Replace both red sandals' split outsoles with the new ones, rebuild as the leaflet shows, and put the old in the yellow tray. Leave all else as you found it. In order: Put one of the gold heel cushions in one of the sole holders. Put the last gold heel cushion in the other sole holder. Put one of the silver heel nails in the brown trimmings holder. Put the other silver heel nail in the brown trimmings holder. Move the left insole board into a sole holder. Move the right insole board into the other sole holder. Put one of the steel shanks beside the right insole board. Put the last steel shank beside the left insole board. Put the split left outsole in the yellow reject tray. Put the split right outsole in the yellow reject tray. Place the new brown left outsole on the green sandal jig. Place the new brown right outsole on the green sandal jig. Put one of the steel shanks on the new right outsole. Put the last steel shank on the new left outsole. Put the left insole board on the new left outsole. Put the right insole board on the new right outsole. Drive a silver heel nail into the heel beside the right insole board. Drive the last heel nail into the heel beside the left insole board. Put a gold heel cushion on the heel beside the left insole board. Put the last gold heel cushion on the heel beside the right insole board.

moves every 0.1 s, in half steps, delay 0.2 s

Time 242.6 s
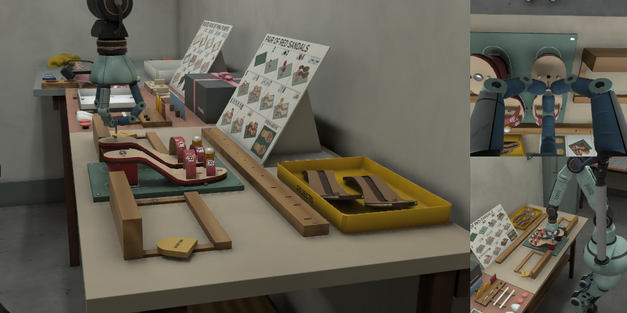C515 R439565553500600501524499597009t500488631i511506631m489506632e409422535

hold
R503506500
R504514501
R503514500
R501510501
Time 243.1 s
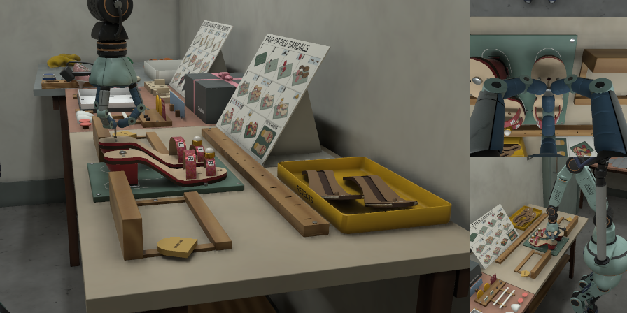C515 R439566553499600501524500597009t500488631i511506631m489506632e410423536

hold
R500502500
hold
hold
R500506500t500508495i490493493m510493493
R500510500t500515489i481488483m519488483
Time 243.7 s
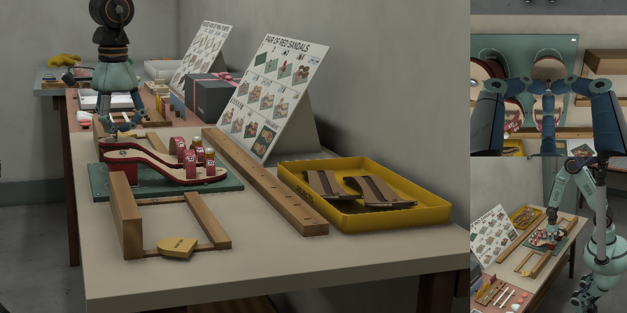C515 R439567553500600501524500597009t500488631i511506631m489506632e412424536

R500512500t500522481i473484470m527484470
R500512500t500522480i473485469
R500514500i473485470
R500512500t500521481i474485471
R500508500t500521482i474485473
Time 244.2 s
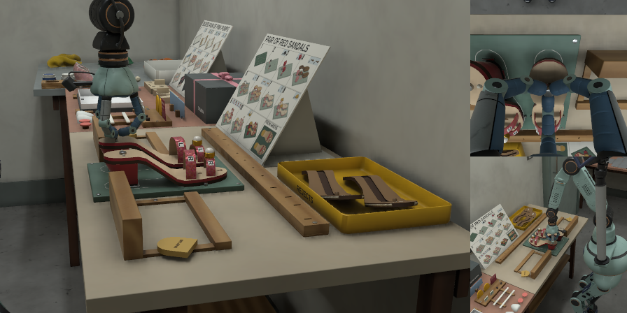C515 R439571553499600501524500597006t500489630i509505630m490505630e414426538

hold
hold
Rt500516487i479487481m522487480
Rt500506496i491495495m509495494
Rt500499500i500500501m500500501
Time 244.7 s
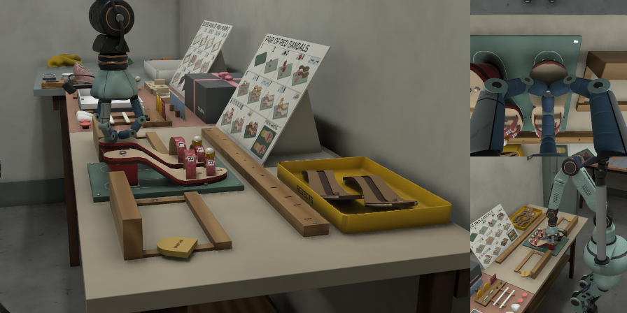C515 R439571553499600501524500597006t500489630i509505630m490505630e415427538

Rt500497500i502501500m498501500
Rt500496500i503502500m497502500
Rt500493500i506504500m494504500
Rt500493501i506504501m494504501
Rt500494502i504503502m496503501
